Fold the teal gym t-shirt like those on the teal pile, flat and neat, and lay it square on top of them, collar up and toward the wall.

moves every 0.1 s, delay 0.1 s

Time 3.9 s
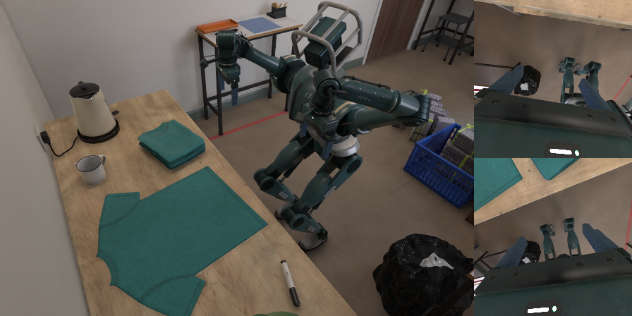C542 R491660516500600500458500591110e500639582 L560661440501600500458500591110e630631447

hold
B503500504
B512499514
B524499529
B537498544
B547498557
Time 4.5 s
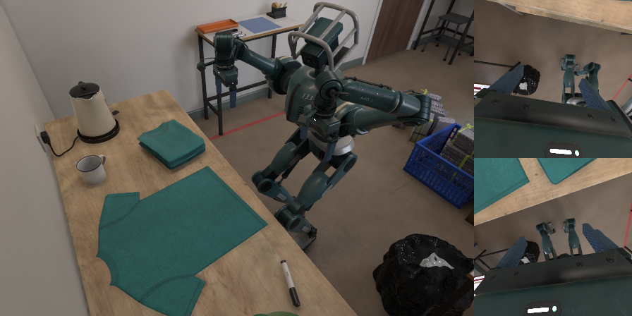C542 R488660508500600499453500588110e495639576 L560661436501600500453500588110e630631447

B555498566
B560499573
B563500577
B563500577
B561499574
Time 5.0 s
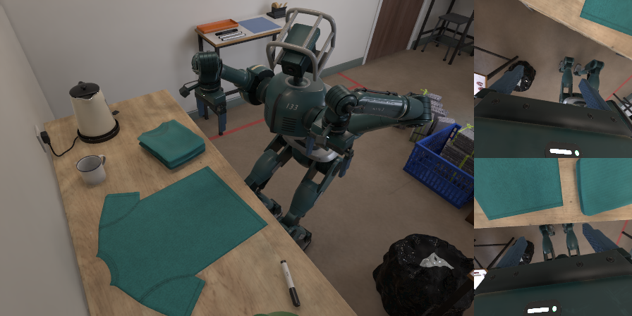C542 R477660469500600500432500574110e468639539 L565661417501600500432500574110e630631446

B555499568
B548499560
B539499548
B528499535
B516499519
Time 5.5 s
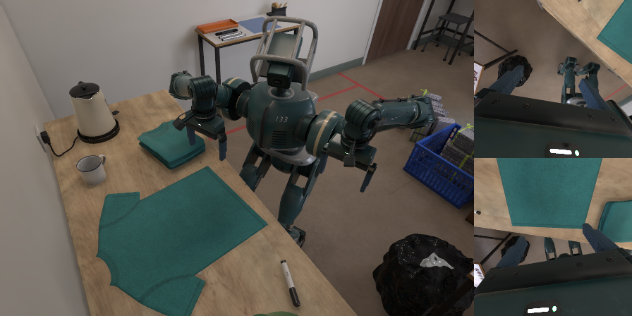C542 R477660434500600500418500557110e452639498 L574662403500600501418500557110e631631444

hold
hold
hold
hold
hold
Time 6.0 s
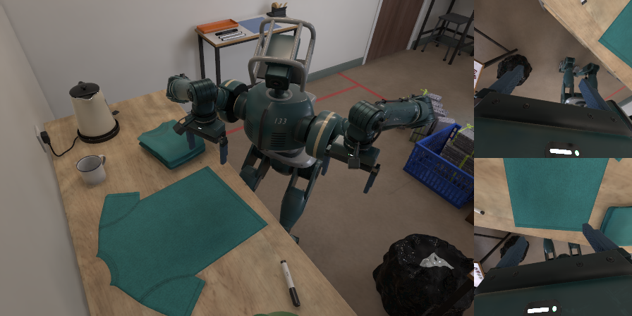C542 R477660431500600500417500556110e450639492 L575661402501600500417500556110e631631444

hold
hold
R492500502499501501495e496497506
R484501504498501501489e491493512
R478501505498501502500e489491517
R476502506498502502493e489491518
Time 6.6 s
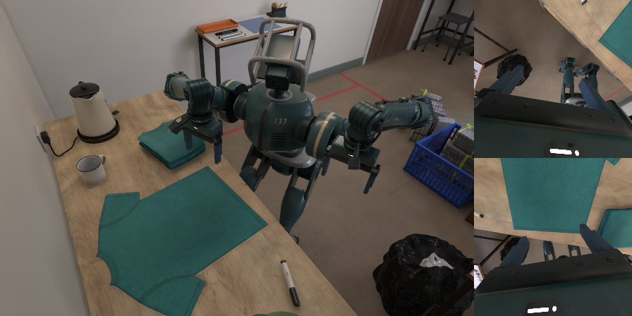C542 R473660432499600498417500556099e448638494 L575661402501600500417500556110e631631444

R473503506497502502500e488491521
R470504507497502502495e488491523
R468505507497502503500e486495522
R465507507497503504494e484501520
R463509507496503504500
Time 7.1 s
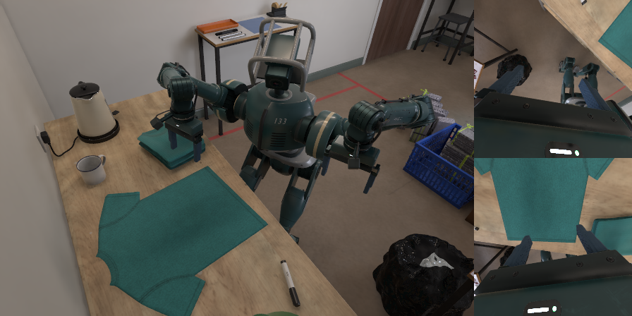C542 R458662435494600493420499560085e442634505 L575661402501600500417500556110e631631444

R463510508496503503495
R462511508496503503500
R461513507495503504495
R461515506495504505500
R461517505495504505494
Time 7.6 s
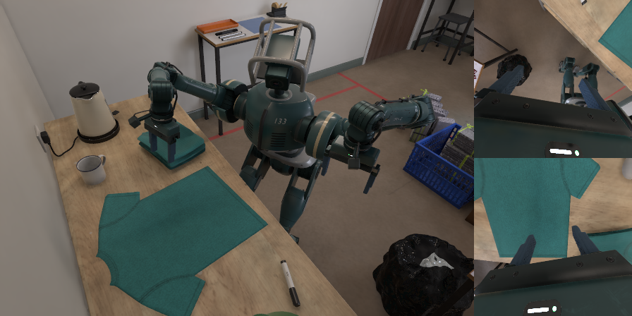C542 R438668439487598485423499564073e432638515 L575661402500600500417500556110e631631444

R462519504495503504500
R463520504495503504495e487510517
R464520503495504505500
R465520502495504505494
R467521500495504504500
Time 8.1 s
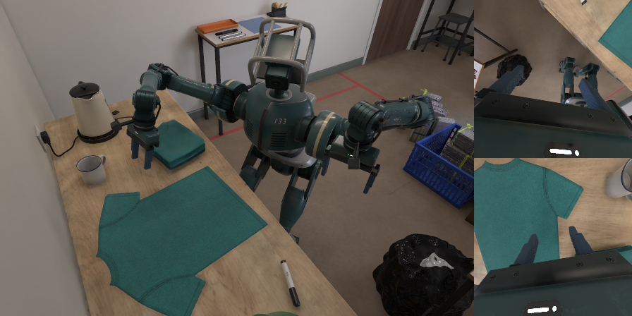C542 R419678441478595478428499569057e425644524 L575661402500600500417500556110e631631444

R468522500496503504495
R471522499496503504500
R473522498495503505494
R475522497495503505500
R477523497496503505495
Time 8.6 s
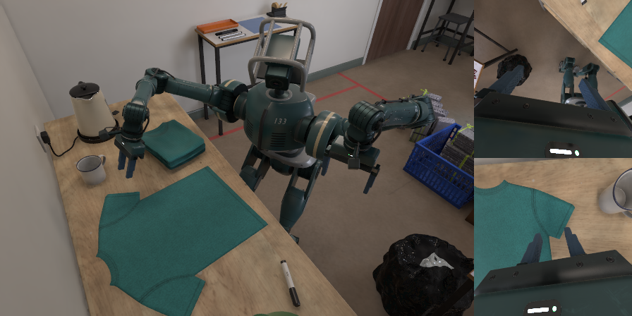C542 R403689440469591472432500573045e420651529 L575661402500600500417500556110e631631444

R479524497496503505500
R481526497496503505497
R483525497496502504500
R485524497496502504500
R487523497497502503500
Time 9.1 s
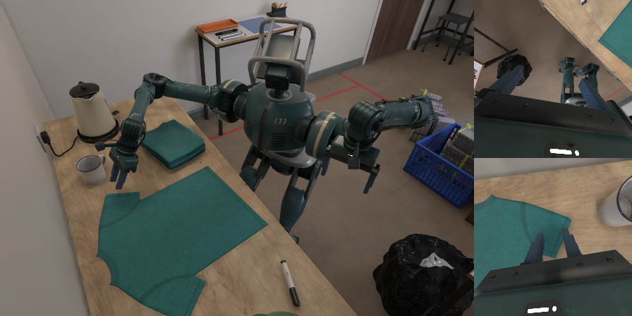C542 R393702438461586467436500576037e417658530 L575661402501600500417500556110e631631444

R489521497497502503500e499504499
R491518497497502503500e499504499
R493514497
R496509499499500501500
hold
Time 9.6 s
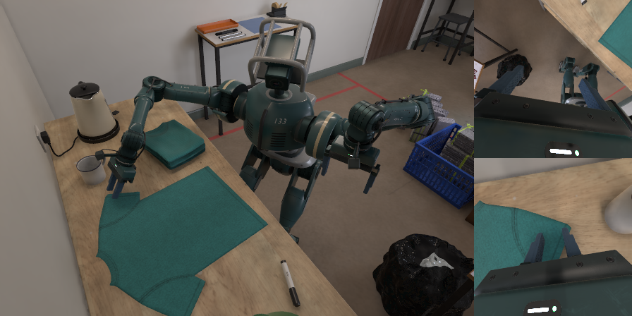C542 R388712437456583465438500578037e416661530 L575661402501600500417500556110e631631444

R500500500
hold
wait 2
L502499500
L504499499499499501500
L506498499498498502500
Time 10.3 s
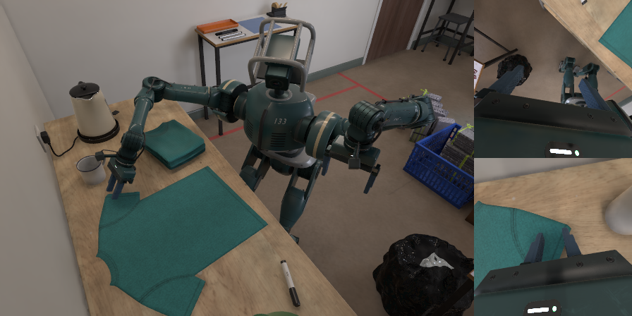C542 R388712437456583465438500578037e416662530 L575661402500600500417500555110e631631444

L507498499498498503500
L509497499497497504500
L511497498497497505500
L512496498497497505500
L513496498496496505500e514511507
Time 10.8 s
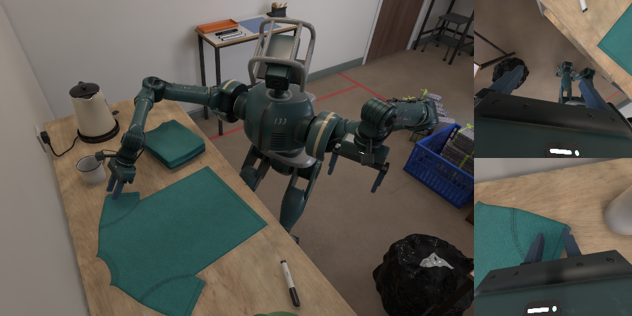C542 R388712437456583465438500578037e416662530 L580660401494600495414497552110e636635446

L513497498496496506500e515513508
L514497498495496507500e516516506
L514498497495496508500e516520504
L514498498495496508500
L513498497495497509500
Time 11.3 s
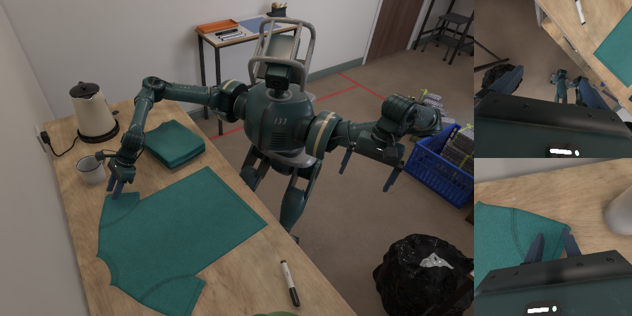C542 R388712437456583465438500578037e416662530 L587658400482597486412490546110e644643449

L511498497495497509500
L509499496495497510500e512526499
L507499496494497510500e510526498
L505498496494498510500
L502498495493499510500
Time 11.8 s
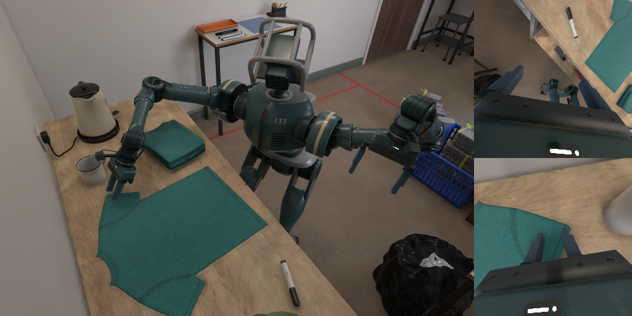C542 R388712437456583465438500578037e416662530 L591657398466591475412479543110e651657448

L498497495493500511500
L494494495493501511500
L491492496493501510500e496523485
L488489497492502510500
L485486497491503510500e489519479
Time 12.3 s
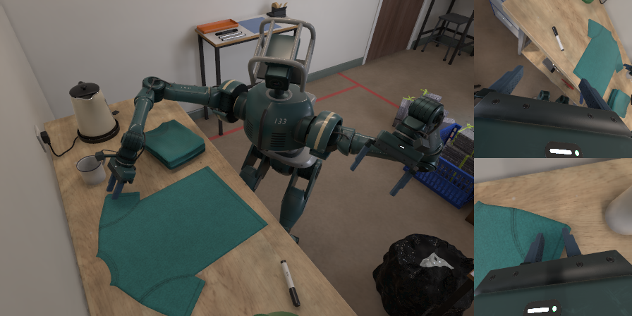C542 R388712437456583465438500578037e416662530 L589654395450579465418468547110e651672441

L481482498490503510500e485516476
Re501499500 L478479501489503509500e482511474
L476474505489504509500e478507473
L473469508488505508500e474500472
L461478505494508507500e470497470
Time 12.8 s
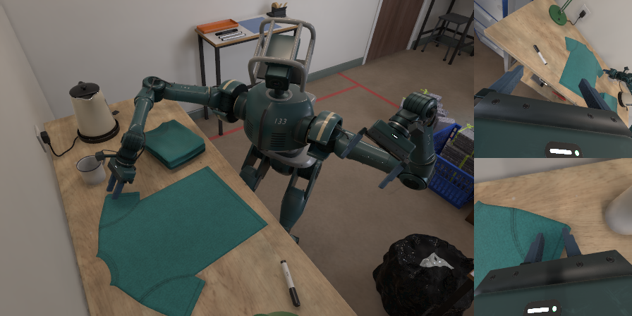C542 R388712437456583465438500578037e416661530 L578643396435562455427465558110e643679429

L443498500506512504500e462498467
L428515498515514500500e453497465
L423520504518515496500e448495467
L423521513516514494500e446493472
L424521520515513493500e445493477
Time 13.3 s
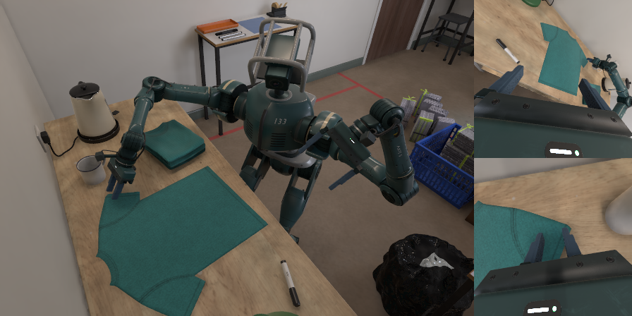C542 R388712437456583465438500578037e416661530 L545646398427566481441454566110e622677412

L427522526513512491500e444492482
L431523532511511489500e443490487
L435524537509510488500e444489492
L439525541508509487500e443491496
L445525544506508487500e444488501
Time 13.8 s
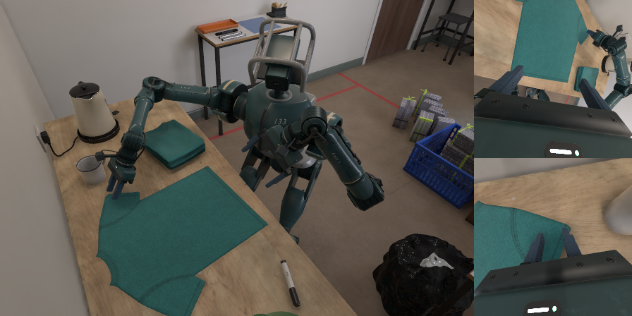C542 R388712437456583465438500578037e416662530 L509658414441580510445451567110e593672403

L451527546504507486500e448489505
L457528546502506486500e450488509
L462528546500505487500e452488512
L468528544499504487500e457490514
L473528542498503488500e459491516
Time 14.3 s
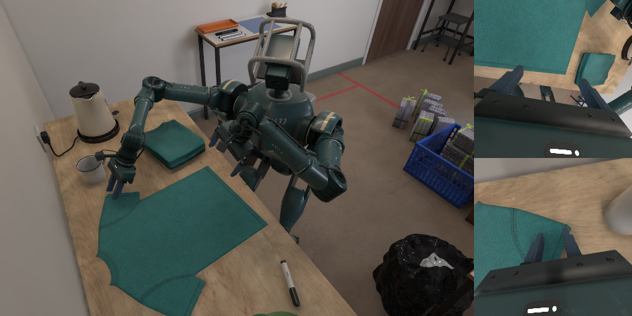C542 R388712437456583465438500578037e416661530 L486672438464592519441463572110e565666406

L477528540497503488500e463493517
L481527538496503489500e467492518
L485526535495502490500e469493519
L488524532495501492500e472494519
L490523528495501492500e476495518
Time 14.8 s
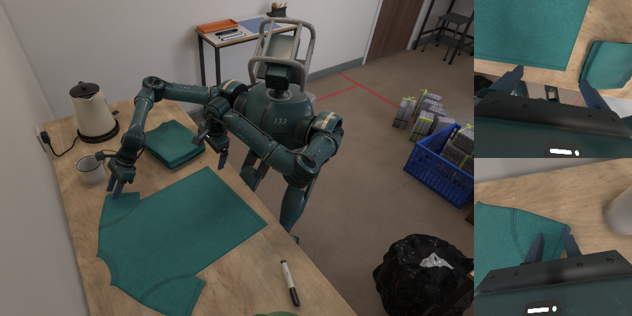C542 R388712437456583465438500578037e416661530 L476687458485598513438480576110e546662415

L492521524495501493500e479495517
L494519521495501494500e481496516
L496517518495500495500e485497514
L497515515495500496500e487498513
L498512513496500497500e490498511
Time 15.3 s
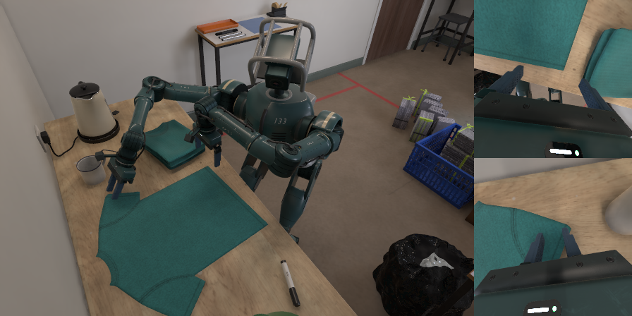C542 R388712437456583465438500578037e416661530 L472697469496600504438495578110e535659424

L499509510497501498500
L499507506498500498500
L499504503
L500502502
hold
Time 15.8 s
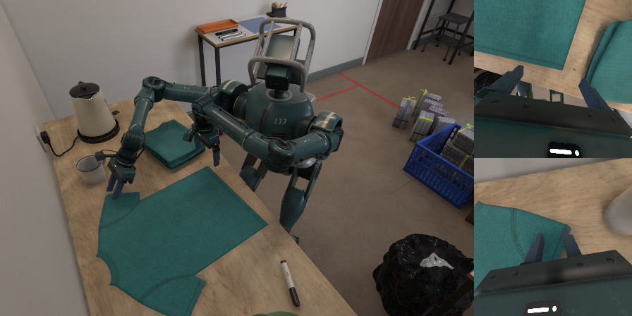C542 R388712437456583465438500578037e416662530 L472701473500600500438500578110e531659428

L500500500
hold
L500500500500500500489
L500502500
R500501500 L500505500500501500478
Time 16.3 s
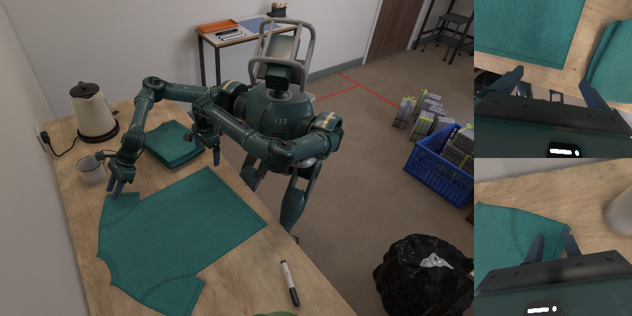C542 R388712437456583465438500578037e416662530 L472701473500600500438500578105e531659428

R499502500 L499508500
R499503499 L499510501500500500485
R499503499 L499512501
R499503499 L499514501500500500486
R498503499 L499515501
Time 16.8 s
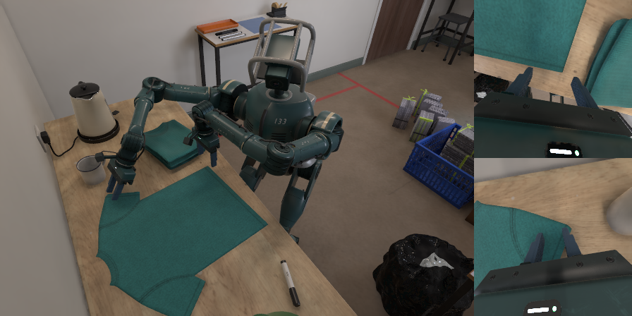C542 R387713436456583465438500578037e416662530 L471706473500600500438500579072e530661428

R498504499 L499516501500500500486
R499504500 L499516501
R499504500 L499516501500500500487
R499504499 L499516501
R499504499 L498515501500500500489
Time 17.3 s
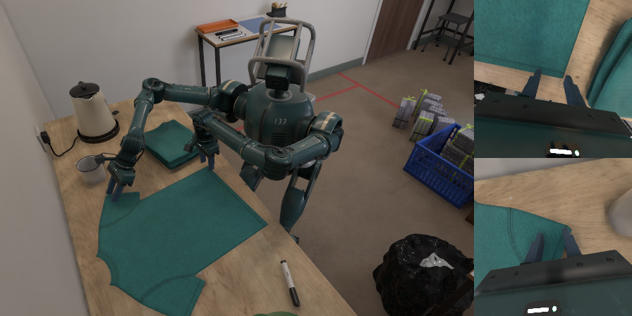C542 R387715436456583465438500578037e416663530 L471714474500600500438500579043e530666427

R499504499 L499514501e499503500
R499503499 L499512501
R499502499 L499510500
R499502500 L499508500
L500505501
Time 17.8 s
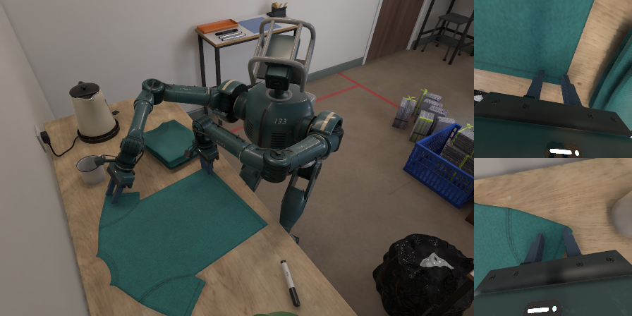C542 R386717435456583465438500578037e416663529 L470720474500600500438500579034e529668427

L500502501
hold
hold
R500501500 L500502500
R500503500 L500503500
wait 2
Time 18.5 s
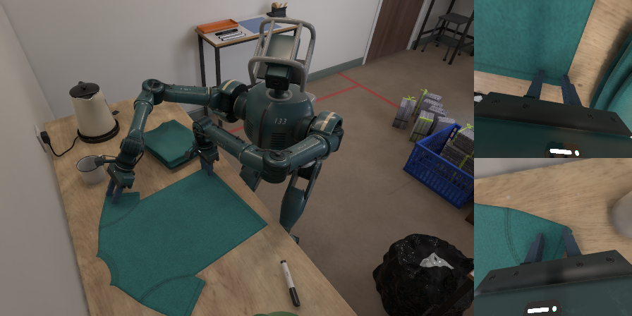C542 R386717436456583465438500578037e416664529 L470721474500600500438500579034e529669427

hold
R500501500
R500503500
hold
hold
hold
